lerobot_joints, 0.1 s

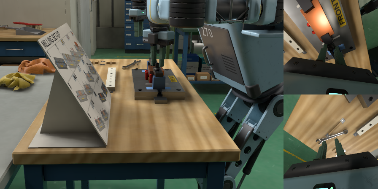R joints 108 97 -74 135 -82 96 84, 301 -415 165, 0 1 -100, 70 71 1, 27. L joints 114 21 -91 122 90 -90 -43, 352 39 115, 0 0 -100, -59 81 0, 25. Torso joints 431. Base. Camera 757 1215 375, -27 -92 -30, -96 28 2
{"right_j1.pos": 107.8, "right_j2.pos": 97.1, "right_j3.pos": -73.9, "right_j4.pos": 135.5, "right_j5.pos": -81.8, "right_j6.pos": 95.9, "right_j7.pos": 83.6, "right_grip.pos": 25, "left_j1.pos": 114.2, "left_j2.pos": 21.4, "left_j3.pos": -90.7, "left_j4.pos": 121.7, "left_j5.pos": 90.0, "left_j6.pos": -89.5, "left_j7.pos": -43.4, "left_grip.pos": 23, "t1.pos": 430.9, "forward.pos": 0.0, "left.pos": 0.0, "turn_left.pos": 0.0}

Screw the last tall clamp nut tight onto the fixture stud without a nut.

{"right_j1.pos": 107.9, "right_j2.pos": 97.1, "right_j3.pos": -73.7, "right_j4.pos": 135.5, "right_j5.pos": -81.7, "right_j6.pos": 96.0, "right_j7.pos": 83.6, "right_grip.pos": 25, "left_j1.pos": 114.7, "left_j2.pos": 21.1, "left_j3.pos": -90.9, "left_j4.pos": 121.5, "left_j5.pos": 90.4, "left_j6.pos": -89.7, "left_j7.pos": -13.8, "left_grip.pos": 22, "t1.pos": 430.1, "forward.pos": 0.0, "left.pos": 0.0, "turn_left.pos": 0.0}
